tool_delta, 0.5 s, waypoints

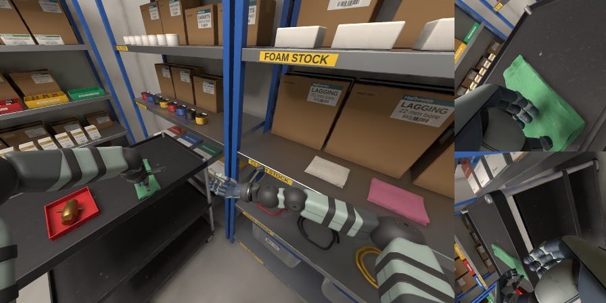R -45 409 398, -87 -37 33, -28 91 29, 44, tips 12 11 105, 18 68 105, 4 68 105, -10 68 102. L -335 483 429, -1 100 1, 60 1 -80, 30, tips 12 -18 104, 18 -61 105, 3 -61 105, -11 -61 102. Head -3 36. Camera 1364, 0 58 81, 100 0 0

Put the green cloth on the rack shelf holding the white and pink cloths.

R500500500500500500501t500500500i500500500m500500500r500501500 L502500515499500501501t500500500i500500500m500500500r500500500
